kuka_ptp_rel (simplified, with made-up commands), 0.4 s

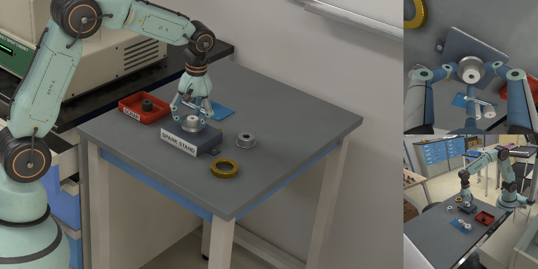R joints 23 9 95 5 65 -109, 423 -170 75, 1 0 -100, 9 100 0, 56, tips 0 -36 147, 31 18 147, -31 18 147. Torso joints 163. Base. Camera -867 -1190 1058, 67 51 -53, 64 -77 6

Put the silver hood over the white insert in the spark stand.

PTP_REL {A1 0.04, A2 -0.25, A3 -0.41, A4 -0.02, A5 0.64, A6 0.02}
GRIP(56.9)
